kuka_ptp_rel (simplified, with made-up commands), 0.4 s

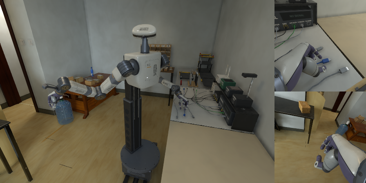R joints -44 15 103 109 8 -105 87, -191 -693 242, 5 -33 -94, -99 -13 0, 11, tips 17 28 106, 17 66 108, 7 43 74, -10 40 66, -21 39 59. L joints -50 24 14 129 42 -31 33, 306 270 58, 25 -57 -79, -91 -41 1, 16, tips 15 -25 124, 15 -68 126, 7 -44 74, -10 -40 66, -21 -39 60. Torso joints 786. Base. Camera 846 -832 719, -67 63 -39, 68 73 -1

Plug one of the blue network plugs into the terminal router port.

R: GRIP(11.6)
L: PTP_REL {A1 0.81, A2 -0.12, A3 -0.38, A4 -0.49, A5 -0.29, A6 -0.25, A7 0.04}
L: GRIP(14.5)
L: SET_thumb({thumb_x 0.0, thumb_y -1.9, thumb_z 0.0})
L: SET_index({index_x 0.4, index_y 1.4, index_z 0.3})
